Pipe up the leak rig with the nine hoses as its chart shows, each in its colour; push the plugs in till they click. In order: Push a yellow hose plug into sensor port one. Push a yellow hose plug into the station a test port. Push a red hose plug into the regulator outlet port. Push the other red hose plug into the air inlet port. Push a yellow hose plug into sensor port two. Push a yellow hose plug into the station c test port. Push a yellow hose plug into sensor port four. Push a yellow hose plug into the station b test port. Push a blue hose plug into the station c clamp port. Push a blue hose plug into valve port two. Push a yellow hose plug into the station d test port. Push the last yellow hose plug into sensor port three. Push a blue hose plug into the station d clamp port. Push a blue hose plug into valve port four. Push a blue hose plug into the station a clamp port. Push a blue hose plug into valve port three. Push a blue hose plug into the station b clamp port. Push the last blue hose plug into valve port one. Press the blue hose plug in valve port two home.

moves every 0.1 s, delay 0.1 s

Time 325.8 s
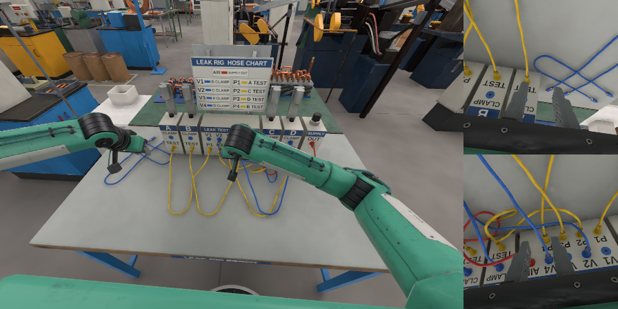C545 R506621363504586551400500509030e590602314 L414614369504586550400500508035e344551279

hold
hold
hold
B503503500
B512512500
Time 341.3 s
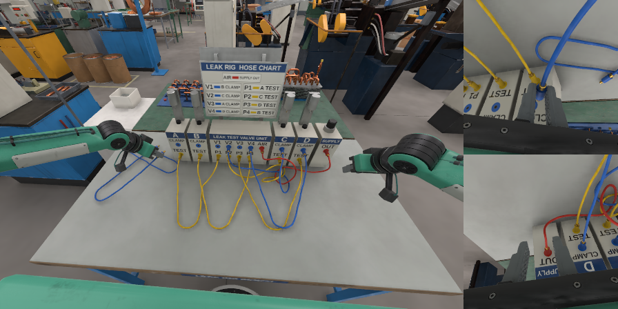C545 R601614343504587550400500507034e658573244 L426626380521585549409499541014e350555291

L527503514501471500500
L519506514501479500500
L512509513501487500500
L505508510500494499500
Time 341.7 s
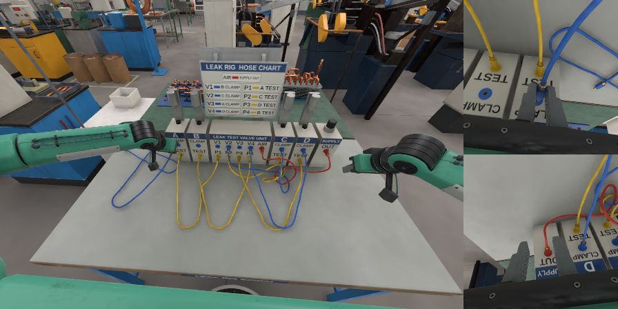C545 R601614343503587550400500507034e658572243 L435629386505584554401499511014e359560304

L502506507
L500502505500499500500
L500501503
hold
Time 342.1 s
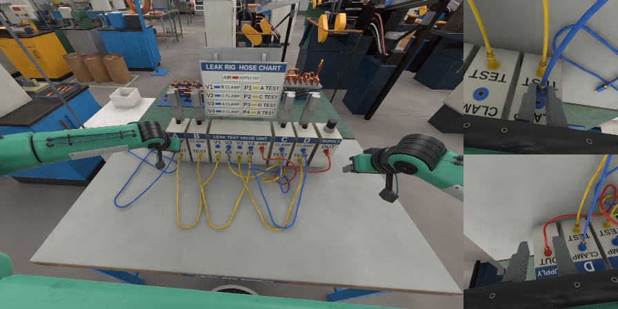C545 R601614343503587550400500507034e658572243 L436631389504584554400500509014e361561306

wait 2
L499499499
hold
L499499500
hold
L499499499
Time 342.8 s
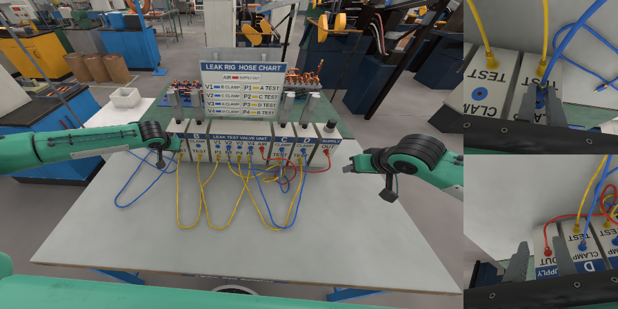C545 R601614343503587550400500507034e658572243 L435631390504584554400499508014e361561306

hold
hold
L500499502
L500499505
L500499506499499499500
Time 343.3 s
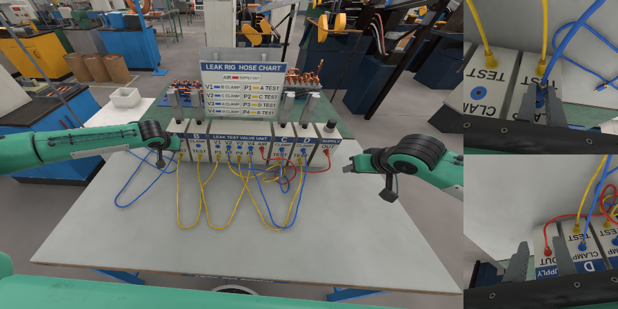C545 R601614343503587550400500507034e658572244 L435631391504584554400500509014e361561306

L500499506
L500499507500500500500
L501499509
L501499512
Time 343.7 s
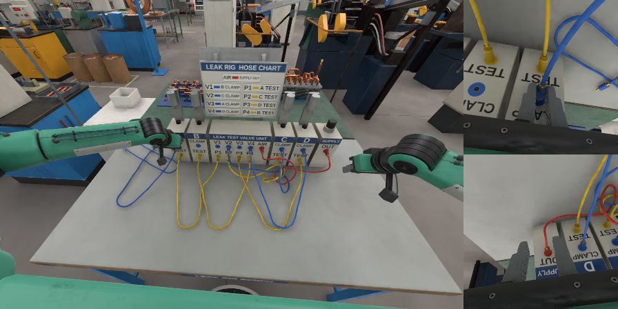C545 R601614343503587550400500507034e658572244 L436631394504585553400500508014e363561308

L501499513e508499508
L500499511e507498507
hold
L499499502
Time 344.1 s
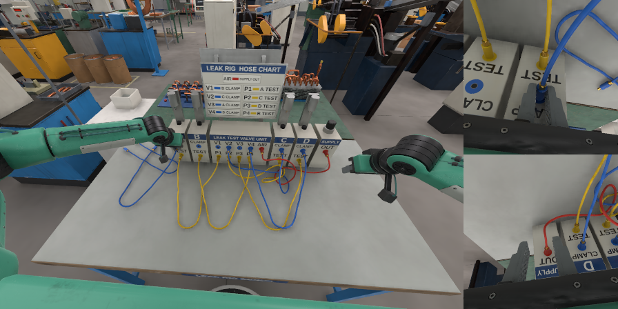C545 R601615344503587550400500507034e658573245 L436632396504586551400500508014e365561311

L499499498
L499499497
hold
hold
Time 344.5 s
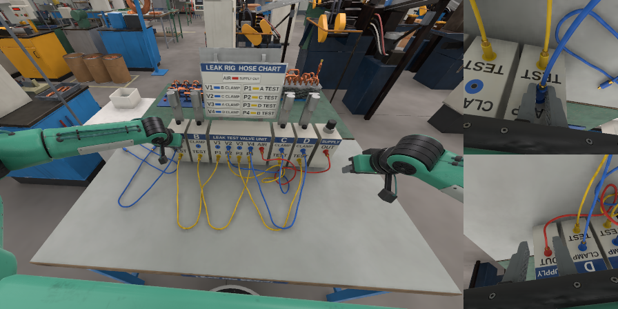C545 R601615343503587550400500507034e658573243 L436632395504585553400500508014e364561308

hold
hold
L500499499500500500517
hold
hold
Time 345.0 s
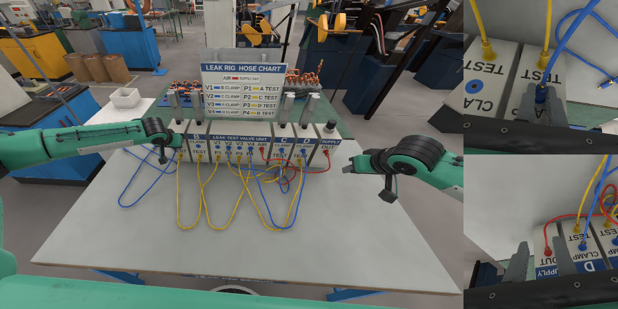C545 R601615343503587550400500507034e658572243 L436632395504585553400500508031e364561309

hold
L499498499
L499493496
L497487492500500500504
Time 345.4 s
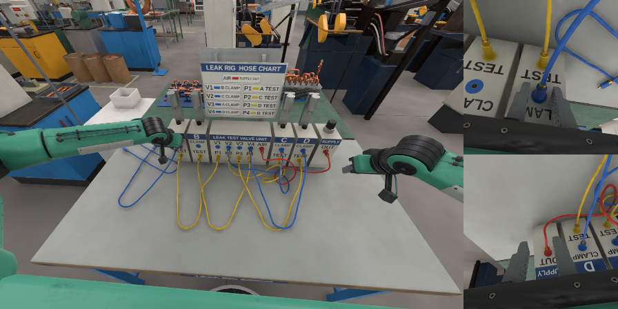C545 R601615343503587550400500507034e658573243 L436630394504585553400500508031e363561308

L490483489500501500500
L480483490500502500500
L466488495499503500500
L455495503499504500500
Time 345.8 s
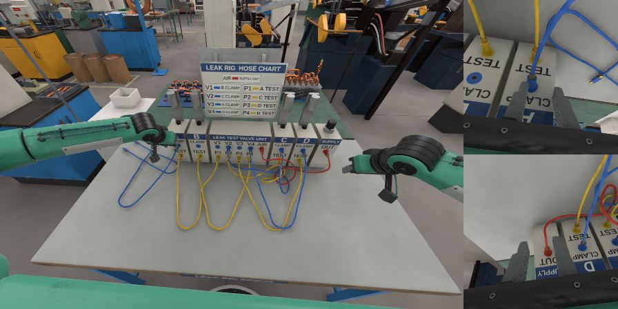C545 R601615343503587550400500507034e658573243 L428625391505585552401500511035e357559302

L447503513499504500500e485497481
L444510521499504500500
L448515529499504500500
L454521534499504500500
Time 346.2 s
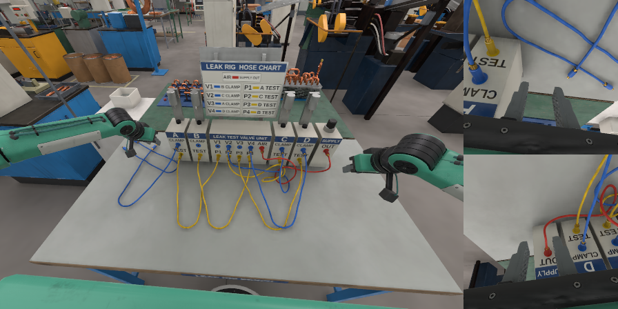C545 R601614343503587550400500507034e658572244 L406628400508586550401500516035e353558296

L463528535499503500500
L471533533500502500500
L482534527500502500500e519515523
L489530520
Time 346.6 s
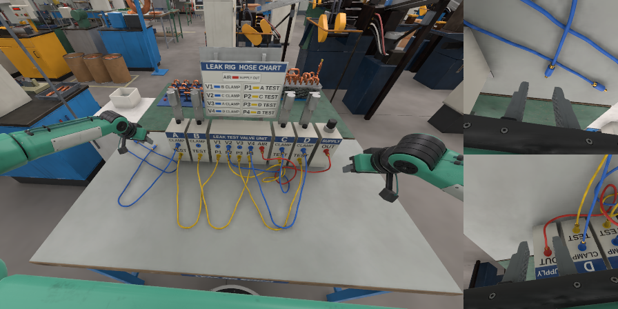C545 R601614343503587550400500507034e658572243 L393641413511587549402501520035e359564302

L496521513
L499514506
L501505502
hold
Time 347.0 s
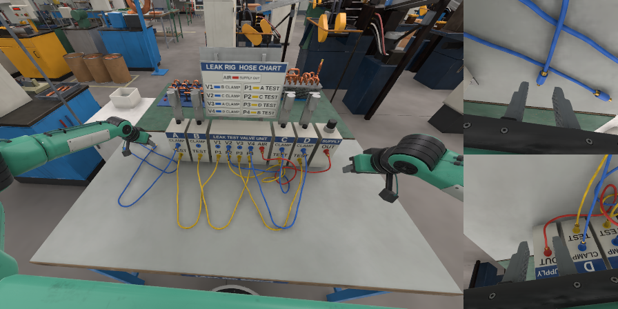C545 R601614343503587550400500507034e658572243 L392648418511587549402500521035e362568306

hold
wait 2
L502499500
hold
L502499499
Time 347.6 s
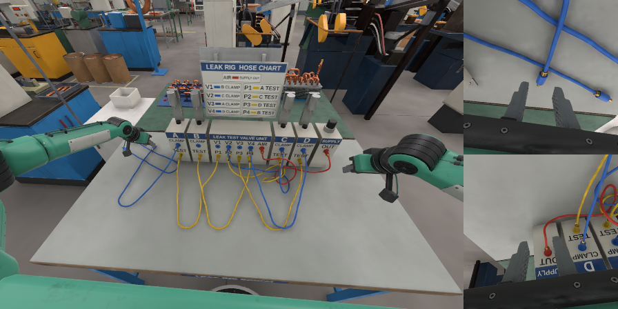C545 R601614343503587550400500507034e658572243 L392648418511587549402500521035e362568307

hold
hold
hold
L499502500499503501493
L499506501499506501500
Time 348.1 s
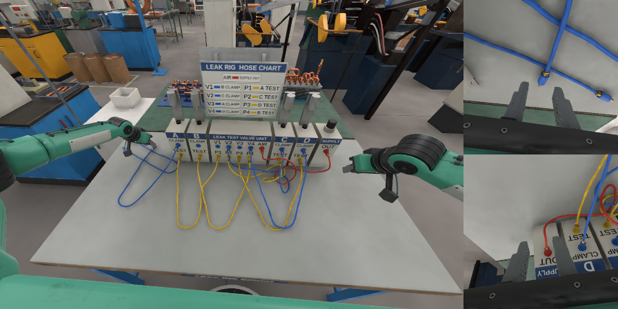C545 R601614343503587550400500507034e658572243 L392648418511587549402500521035e363568307

L500511503498507501500
L501515505498506500500
L502516506499504500500
L502514506
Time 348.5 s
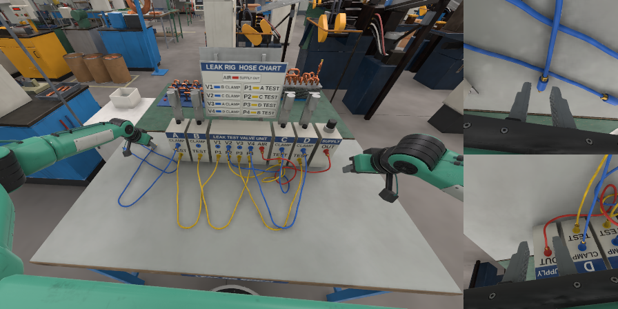C545 R601614343503587550400500507034e658572243 L393653420514588545405500530028e367573310

L501509504
L501505502500500500472
L499501500
L497499500
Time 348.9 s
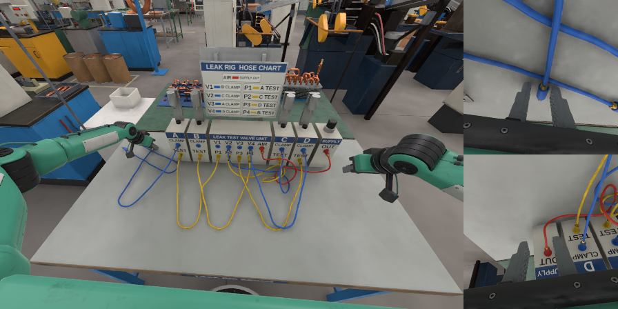C545 R601614343503587550400500507034e658572243 L393657422515588545405500531016e369575311

L497493500
L499487499
L500479499e497488499
L500476499
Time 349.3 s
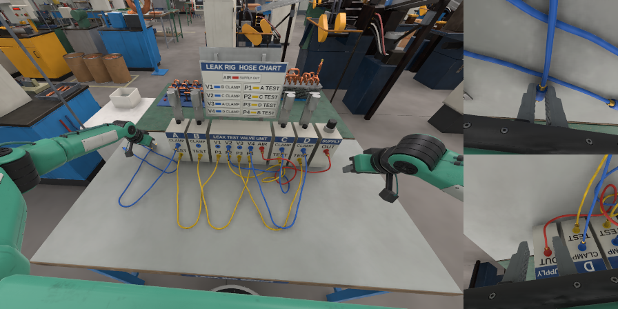C545 R601614343503587550400500507034e658572243 L392654422515588545405500531014e367572311

L500477499
L500483499
L500491499
L500496499
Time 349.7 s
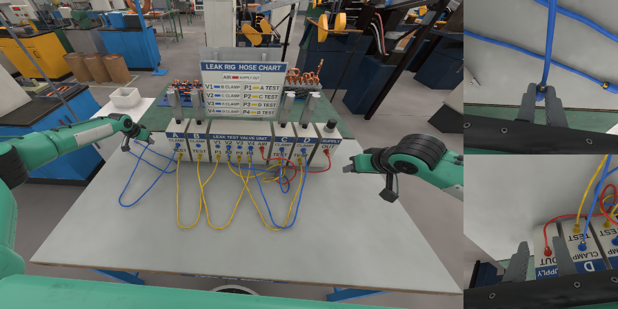C545 R601614343503587550400500507034e658572243 L392646422515588545405500531014e366569310

hold
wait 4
L499499499
hold
hold
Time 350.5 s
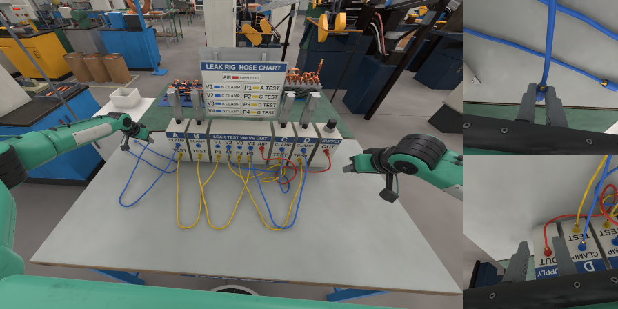C545 R601614343503587550400500507034e658572243 L392646422515588545405500531014e366569310

hold
L503495494
L507490489
L513482482501499500500
L518477475
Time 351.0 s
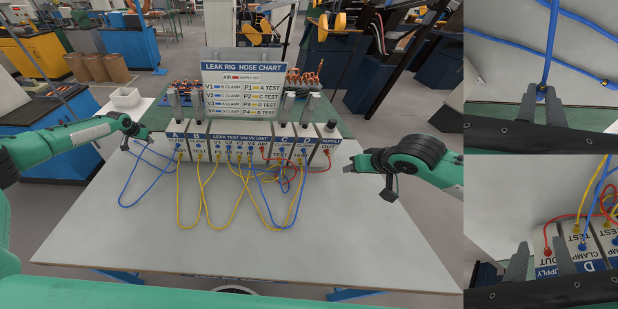C545 R601614343503587550400500507034e658572243 L396641417514588546404500530014e363566307

L523473468500499500500
L527472463500499500500e484482482
L531474459500498500500
L532479457499498500500
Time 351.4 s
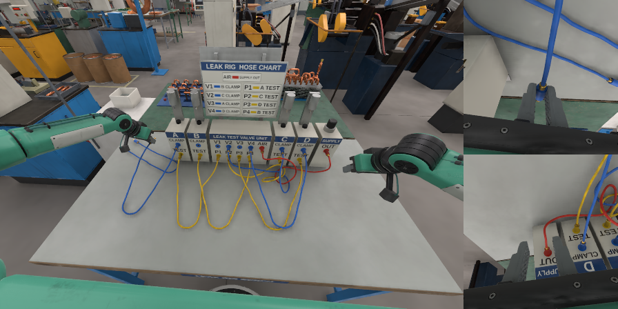C545 R601613343503587550400500507034e658572243 L405631404513587547404499528014e355559299

L535486459499498500500
L538491463500498500500
L542496470500498499500
L547498477500497499500e511497516
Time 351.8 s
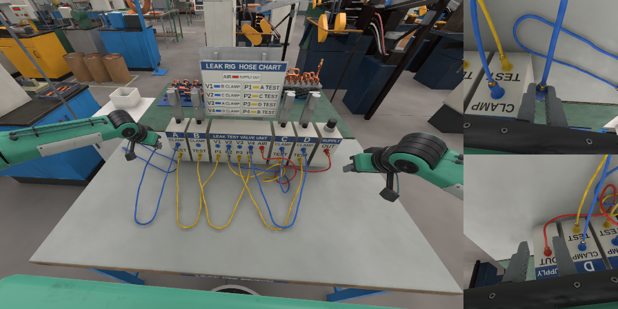C545 R601613343503587550400500507034e658572244 L421627389512587547403499525014e353557296

L552499484500497500500
L555498490501497500500
L556499494501497500500
L556498495501497500500e534502536
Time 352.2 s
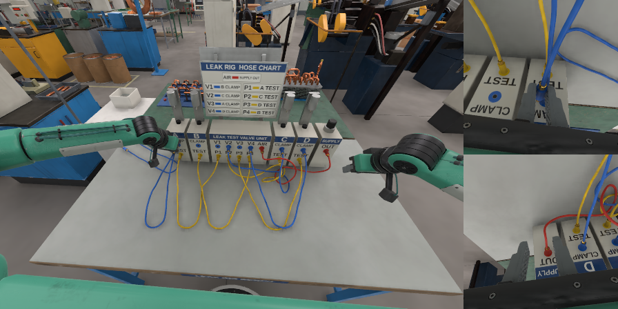C545 R601614343503587550400500507034e658572244 L443627384509587549402500520014e362558307

L556498495501497500500e538501536
L555497494501497500500e540503534
L556498493500497499500e541503532
L555498494501497499500e546503531
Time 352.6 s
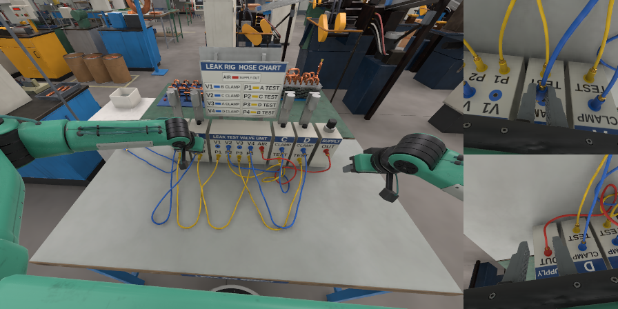C545 R601614343503587550400500507034e658572243 L467626382507586550401500515014e378559321

L555499495501497500500e548505529
L555498495501497500500e551504527
L554499495501497500500e550505523
L552499495501497500500e551505520
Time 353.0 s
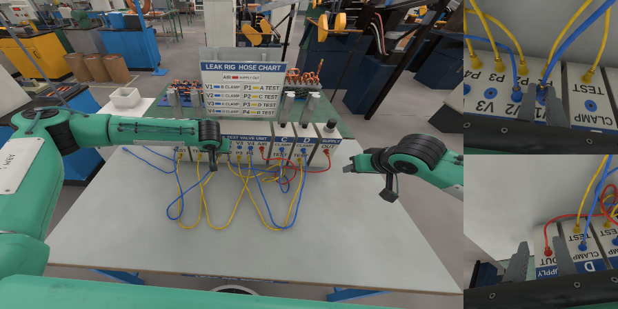C545 R601614343503587550400500507034e658572243 L490627380505586551401499511014e398560332

L544502498501497499500e545507515
L534507501e535509510
L521508506500499499500e525508506
L511509507500499500500
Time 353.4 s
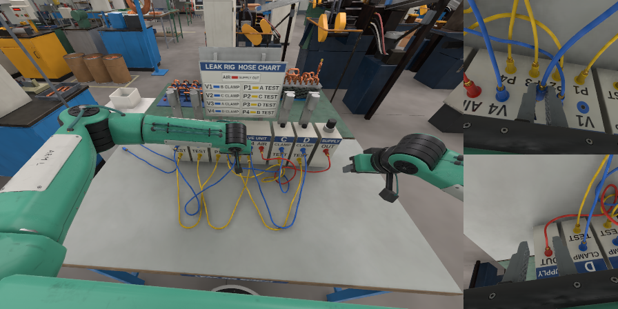C545 R600614343503587550400500507034e657572243 L505629381504586552400500508014e413563336

L504508507
L501505506
L499501505
L499499502
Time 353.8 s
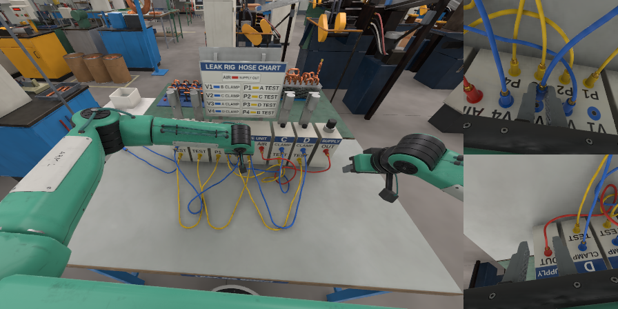C545 R600614343503587550400500507034e658572243 L506632384503586552400499507014e415565337

hold
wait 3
L498499500
hold
hold
